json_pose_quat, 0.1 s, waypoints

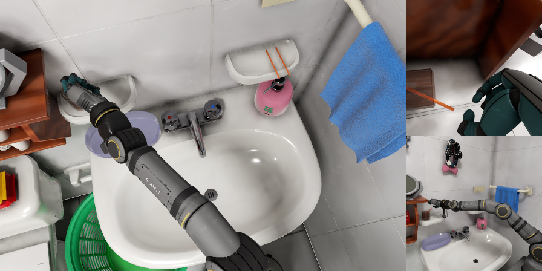R 741 284 323, 88 -4 -47, 36 70 62, 7, tips 15 25 90, 15 54 92, 6 36 62. Camera 285 112 966, 36 -9 -93, -27 -96 -1
{"arm": {"position": [0.741, 0.284, 0.323], "rotation": [0.479, 0.342, 0.787, 0.184], "gripper": 0.007, "thumb": [0.015, 0.025, 0.090], "index": [0.015, 0.054, 0.092], "middle": [0.006, 0.036, 0.062]}}

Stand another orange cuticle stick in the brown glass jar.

{"arm": {"position": [0.682, 0.215, 0.347], "rotation": [0.453, 0.501, 0.705, 0.217], "gripper": 0.008, "thumb": [0.015, 0.025, 0.091], "middle": [0.006, 0.037, 0.062]}}
